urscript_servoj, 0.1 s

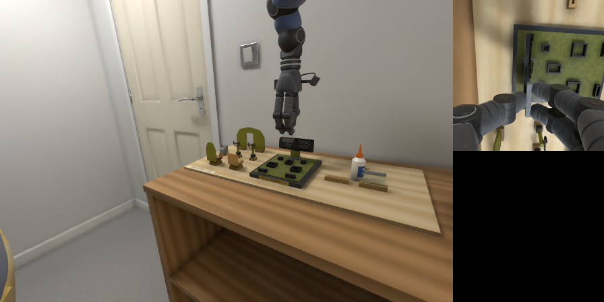R joints 113 26 -121 92 -70 22 -23, 830 -148 130, -4 0 -100, -100 5 4, 2, tips 0 -13 176, 15 12 178, -15 12 177. Torso joints 621. Base. Camera 170 -375 277, 77 56 -30, 57 -82 -7
servoj([1.9800, 0.4518, -2.1081, 1.6072, -1.2229, 0.3846, -0.4005])
rq_move(251)
set_thumb([0.000, -0.013, 0.176])
set_index([0.015, 0.012, 0.178])
set_middle([-0.015, 0.012, 0.177])
set_torso([0.621])
set_base([0.000, 0.000, 0.0000])

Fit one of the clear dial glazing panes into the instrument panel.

servoj([1.9648, 0.4517, -2.1094, 1.6064, -1.2139, 0.3706, -0.3984])
rq_move(254)
set_thumb([0.000, -0.004, 0.173])
set_index([0.015, 0.005, 0.175])
set_middle([-0.015, 0.007, 0.175])
set_base([0.000, 0.000, 0.0002])
